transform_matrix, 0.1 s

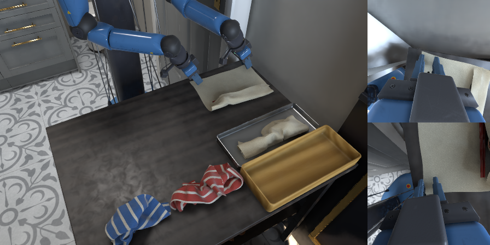R 343 130 22, 6 50 -86, 99 -12 0, 22. L 381 369 21, 6 50 -87, 99 -12 0, 23. Base. Camera 1058 -418 790, -54 36 -76, 56 83 -1
right matrix: 0.098 0.993 0.062 0.343 0.858 -0.116 0.501 0.130 0.505 0.004 -0.863 0.022; gripper: 0.022
left matrix: 0.101 0.993 0.061 0.381 0.860 -0.118 0.497 0.369 0.501 0.002 -0.866 0.021; gripper: 0.023
base: 0.000 0.000 0.000

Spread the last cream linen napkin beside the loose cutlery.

right matrix: 0.103 0.993 0.054 0.345 0.862 -0.116 0.493 0.130 0.496 -0.004 -0.868 0.021
left matrix: 0.101 0.993 0.061 0.385 0.860 -0.118 0.497 0.369 0.501 0.002 -0.866 0.020
